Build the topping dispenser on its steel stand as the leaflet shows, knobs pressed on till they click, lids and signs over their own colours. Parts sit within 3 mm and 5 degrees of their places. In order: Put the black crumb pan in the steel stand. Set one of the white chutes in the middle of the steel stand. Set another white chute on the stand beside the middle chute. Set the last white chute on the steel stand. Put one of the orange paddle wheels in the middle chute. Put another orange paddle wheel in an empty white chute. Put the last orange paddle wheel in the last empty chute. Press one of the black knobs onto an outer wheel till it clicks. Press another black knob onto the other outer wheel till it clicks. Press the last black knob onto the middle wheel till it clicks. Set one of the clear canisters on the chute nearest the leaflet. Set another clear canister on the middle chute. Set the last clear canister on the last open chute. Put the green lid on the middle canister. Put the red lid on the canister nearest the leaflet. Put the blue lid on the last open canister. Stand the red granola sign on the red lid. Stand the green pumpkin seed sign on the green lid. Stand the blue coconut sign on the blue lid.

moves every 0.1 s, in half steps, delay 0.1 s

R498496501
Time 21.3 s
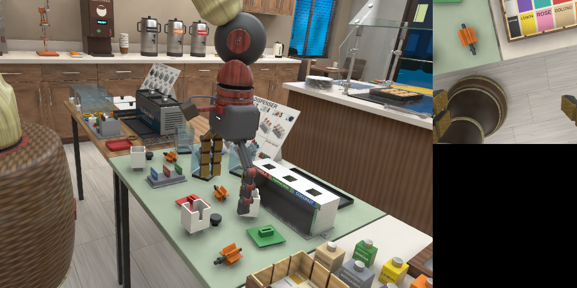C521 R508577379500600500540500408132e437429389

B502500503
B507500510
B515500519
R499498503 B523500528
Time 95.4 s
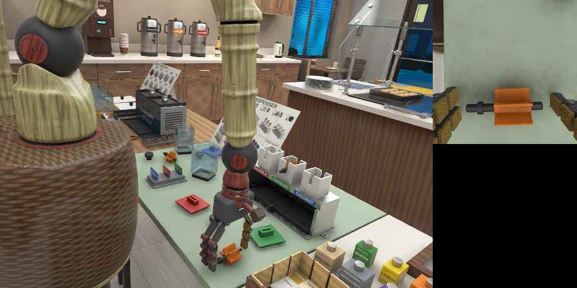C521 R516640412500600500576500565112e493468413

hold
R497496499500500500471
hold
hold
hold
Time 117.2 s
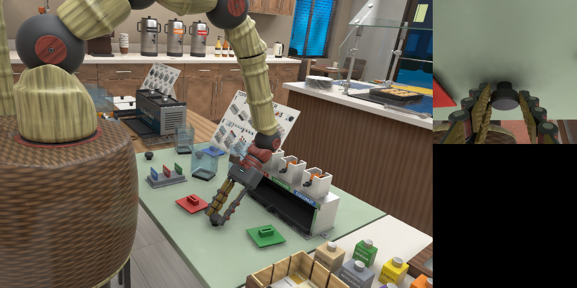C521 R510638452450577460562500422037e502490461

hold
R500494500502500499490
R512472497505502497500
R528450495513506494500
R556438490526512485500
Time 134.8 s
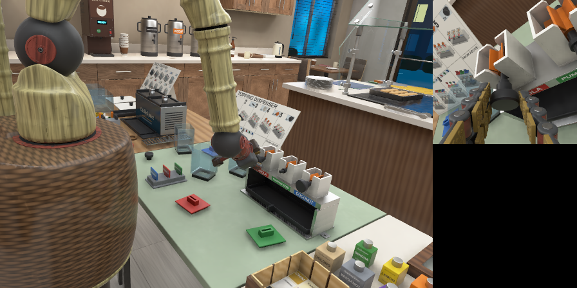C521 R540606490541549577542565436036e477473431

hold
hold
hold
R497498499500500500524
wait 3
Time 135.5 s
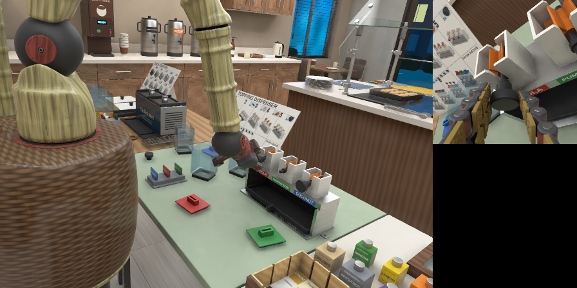C521 R540607490541549577542565436037e477473431

hold
hold
hold
hold
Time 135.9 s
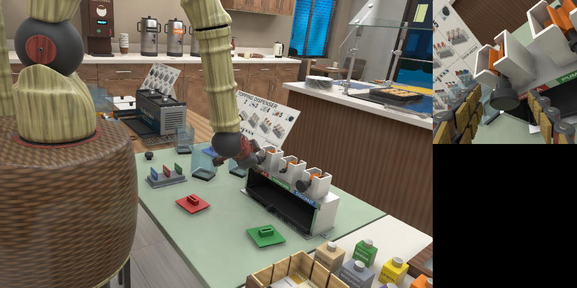C521 R540607490541549576542565436060e477473431

R492492496
R480482482
R459472475499500506500
R426468490496502519500
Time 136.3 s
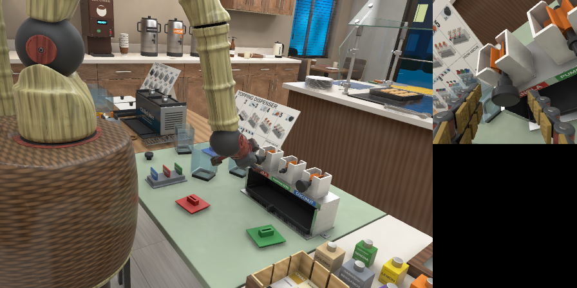C521 R538605488541550576541565436060e476472430

R399474519494502533500
R385492552492504544500
R387508575491504550500
R391518589490506553500
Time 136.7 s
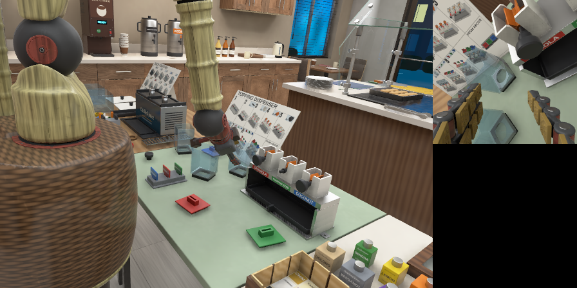C521 R521601491532559574527569433060e467460433

R393520591490506553500
R391520589487506552500
R390520588487508552500
R393518588485508552500
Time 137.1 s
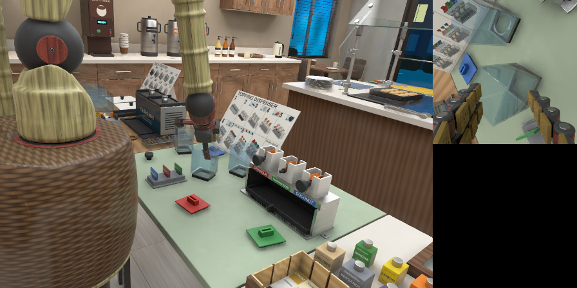C521 R497606512509574566494567426060e464455448

R391520589483508550500
R394518590483510550500
R392520586482510551500
R392518586481510550500
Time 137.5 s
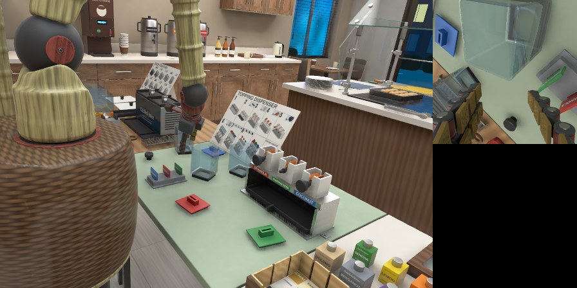C521 R476611530487581557467551420060e463454466

R393518588480510548500
R393516588477512547500
R396520586477510547500
R403526578476510543500
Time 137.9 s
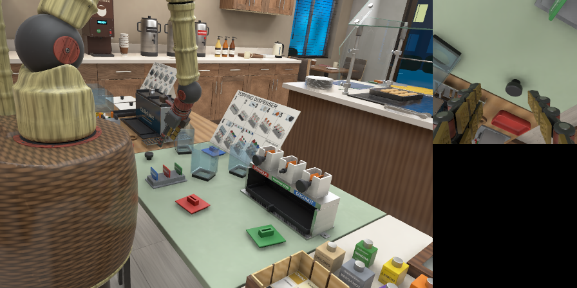C521 R455615549465582546448523418060e460458486

R419536565479508536500
R445540543488506525500
R469540522496504515500
R487528506
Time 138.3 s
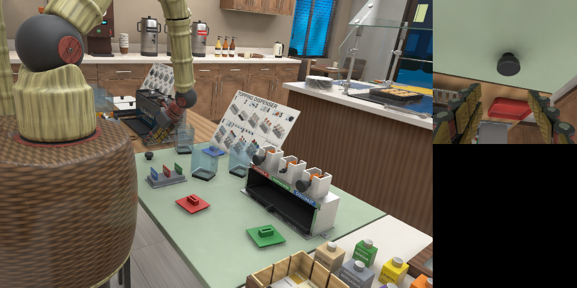C521 R440623561449577538441501419060e457469501

R497514502
R499504498500500500500
hold
hold
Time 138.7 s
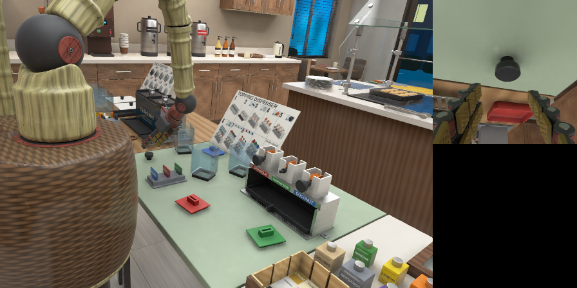C521 R440627561448577538441500419060e458474504

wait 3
R502496496
R501496494
R501496494
hold
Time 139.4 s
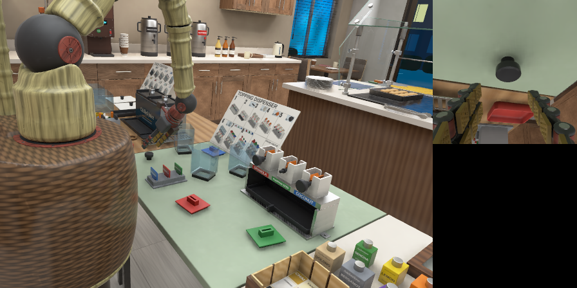C521 R440627561448577538441500419060e458474504

hold
R497522495
R493546493
R492558491
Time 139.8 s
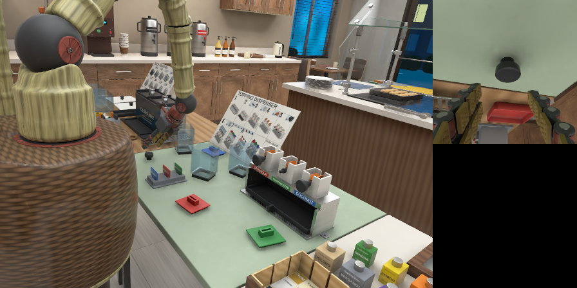C521 R440627561448577538441500419060e458475504

R495548496
R498528497502500499500
hold
hold
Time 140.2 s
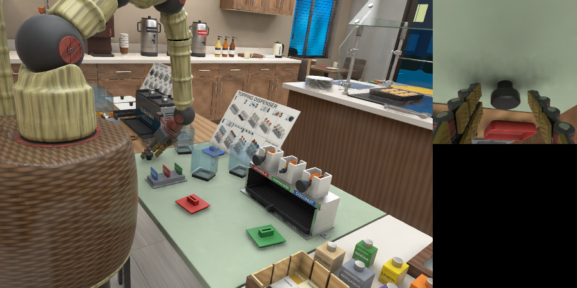C521 R439638560448577537441499419060e459484507

hold
R499496496500500500468
hold
hold
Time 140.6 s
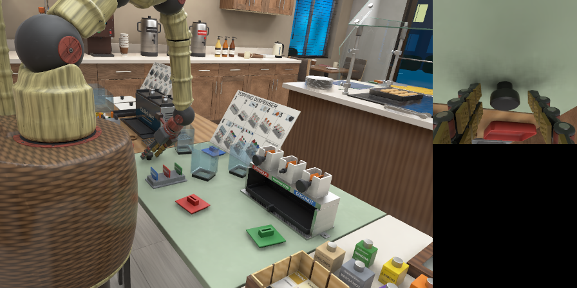C521 R439638560448577538441500419060e459484507

hold
hold
hold
hold
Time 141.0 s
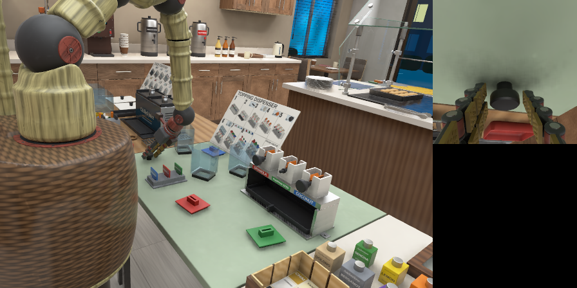C521 R439638560448577538441500419042e459484507

hold
hold
hold
R501492497
R501468497
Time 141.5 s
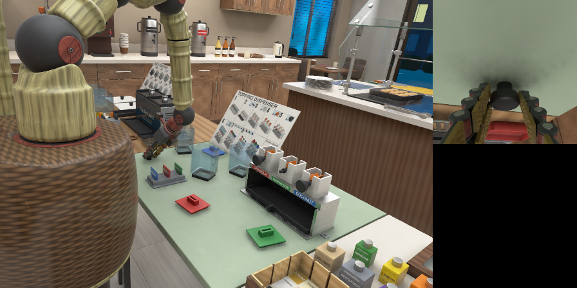C521 R439638560448577538441500419036e459484507

R505436494502500499500
R520404479504498492500
R533388460509494484500
R554394441513492477500
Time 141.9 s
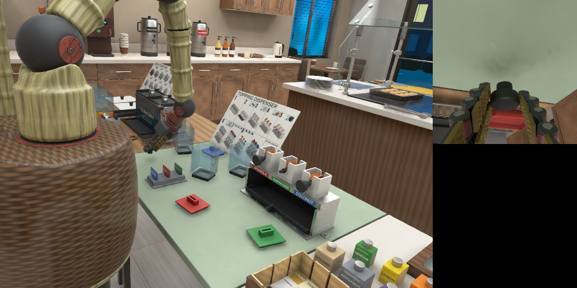C521 R440628559450577539441502419036e458474502

R570412425514488471500
R585436415515486465500
R591452411514486461500
R594468404515486458500e514456422
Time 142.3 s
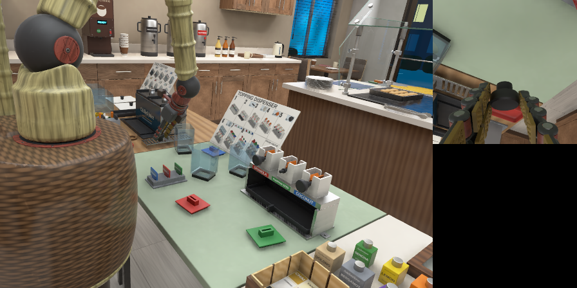C521 R454609545463582544449522417036e458454485

R596478403514486457500e517464425
R599486400513486455500
R599492400512486453500
R599492400510484452500
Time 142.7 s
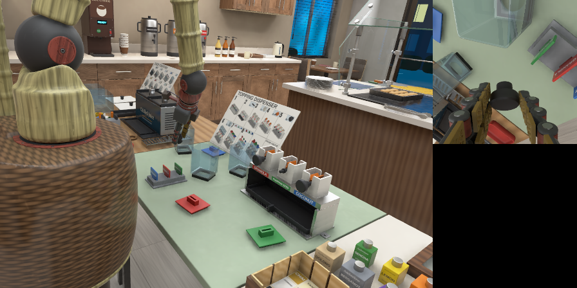C521 R473604526483584551467544416036e461446467

R598492399509486453500
R599492400508486451500
R600492402506486452500
R602492401505488451500
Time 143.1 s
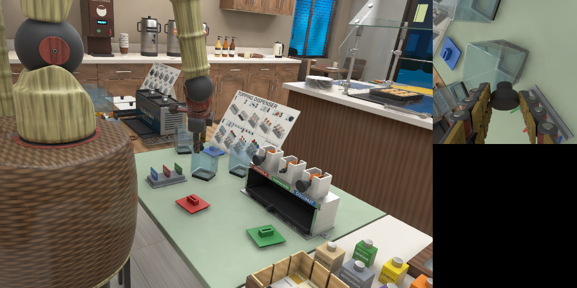C521 R493603506504582557493557418036e459447448

R602490401503488452500
R599490400502488450500
R600490402500490451500
R601494404499492450500
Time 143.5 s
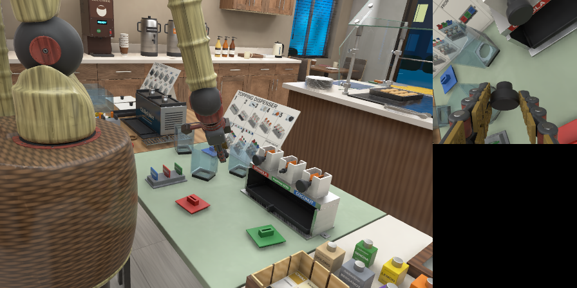C521 R513601486525575561520558421036e457452433

R605496409498492451500e525544451
R607506422498492455500
R605518440498494462500e563556471
R583526469499498474500
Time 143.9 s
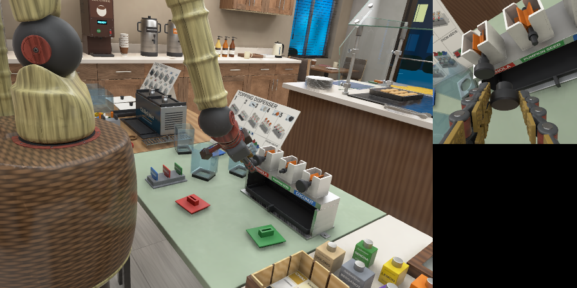C521 R534601468543564564543548423036e461461422

R559526494499500484500
R529516507
R511508509
hold
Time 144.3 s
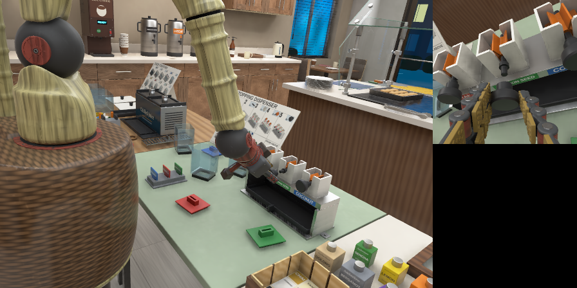C521 R547606465549559564550542424036e469470420

hold
hold
hold
hold
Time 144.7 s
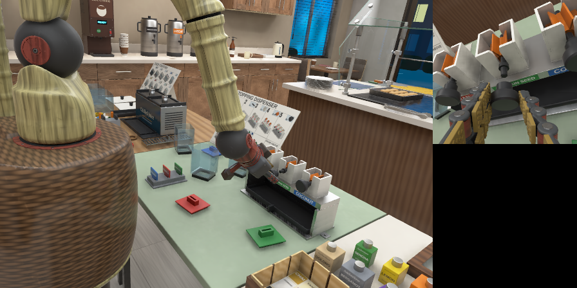C521 R548607466550559564550541424036e470471420

hold
R497496502
hold
hold
hold
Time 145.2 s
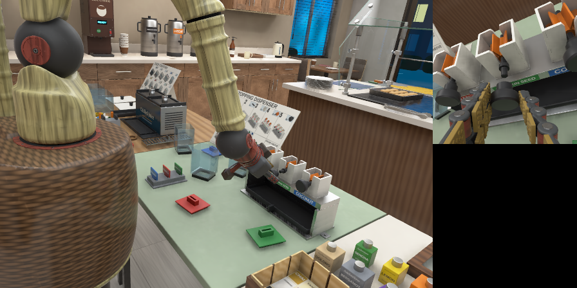C521 R548607466550559564550541424036e470471421

R498496501
R502492503
R506490505
R509492506
R507496507
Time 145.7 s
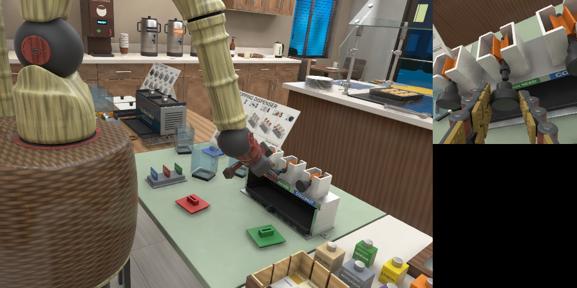C521 R549606467550559564550541424036e470470421

R507498507
R506496505
R506496505
R506496505
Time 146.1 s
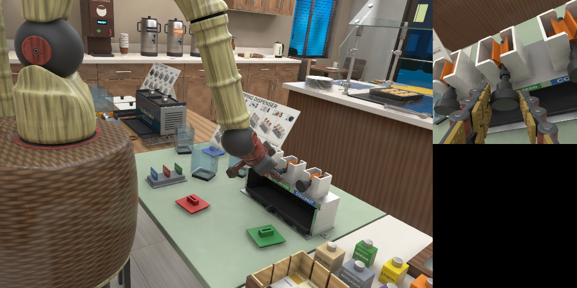C521 R551606468550559564550541424036e471471422

R507498507
R507496507
R507496507
R509496506
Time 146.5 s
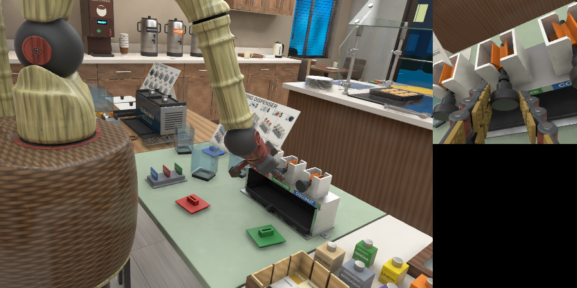C521 R553606469550559564550541424036e472471422

R506496505
R498496501
R492496498
R488496496
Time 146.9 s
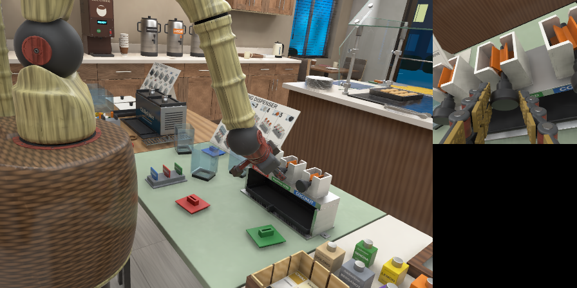C521 R554606470550559564550541424036e472472423

R485496493
R492496498
R499496503
R503496505
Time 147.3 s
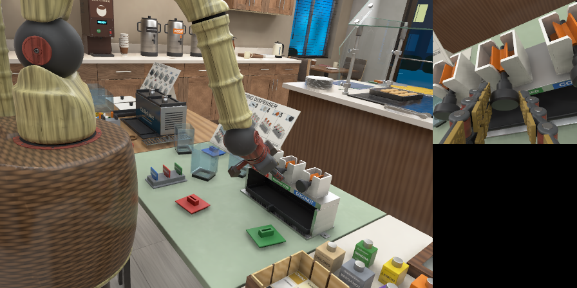C521 R553606469550559564550541424036e471471422

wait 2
R497496499
R497496499500500500540
R497496499500500500540
R497496499500500500540
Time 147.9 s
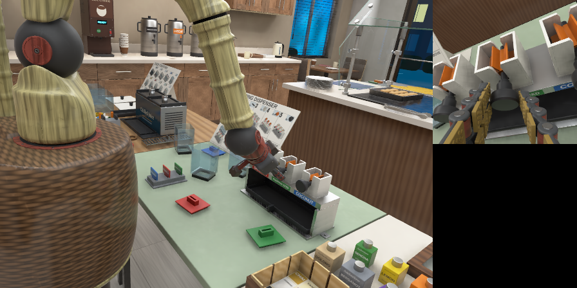C521 R553606470550559564550541424036e472471423

R497496499500500500540
R497496499500500500540
R497496499499500498540
R498496501499500498540
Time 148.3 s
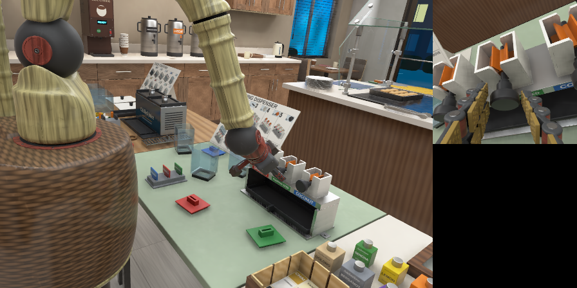C521 R553606470549559564550541424047e472471423

R498496501500500500540
R497498499500500500539
hold
R497496499
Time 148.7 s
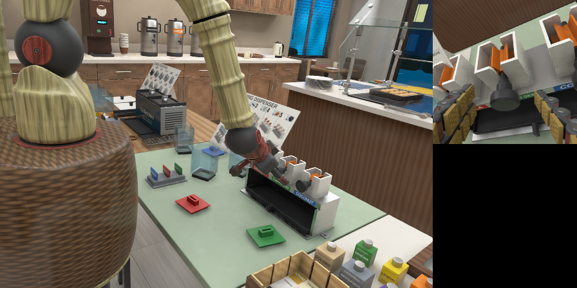C521 R553606470550559564550541423081e472471423

hold
hold
hold
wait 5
R490488492
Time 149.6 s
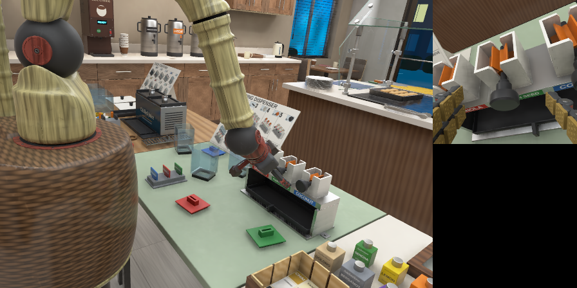C521 R553606470550559564550541423103e471471423

R480476485
R468456488493498507500
R461438503482492520500
R463436528472486529500
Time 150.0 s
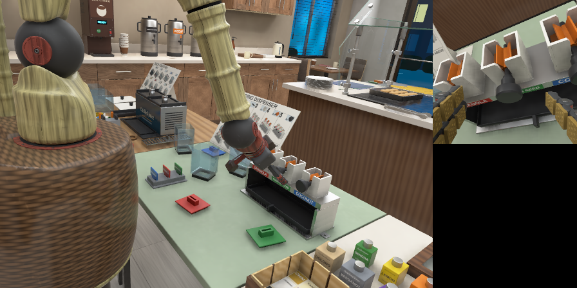C521 R549601468547562562549540423103e468467422

R468452546465484534500
R476472557462482533500
R483480560464482532500
R486486561466484528500
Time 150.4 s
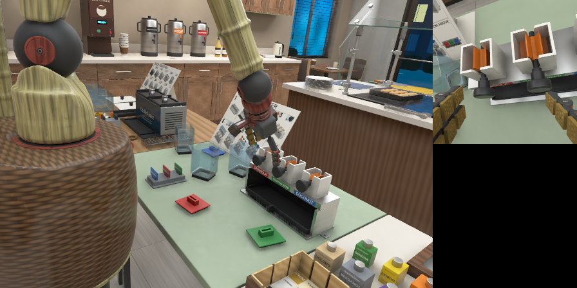C521 R544592477525584549550532419103e468448430

R485490563467484525500
R485492566467484523500
R484494579465482524500
R483498599463478523500
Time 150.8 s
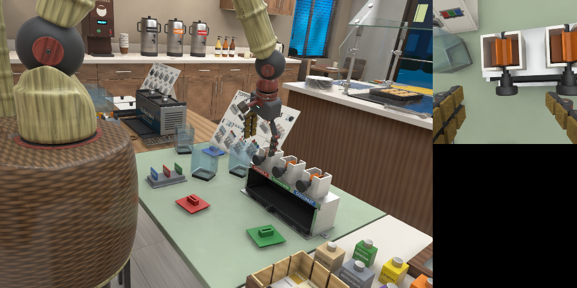C521 R542590490505595530554523419103e477440444

R486498617459474518500
R486498628462474512500
R485500634473474504500
R484504635483474497500
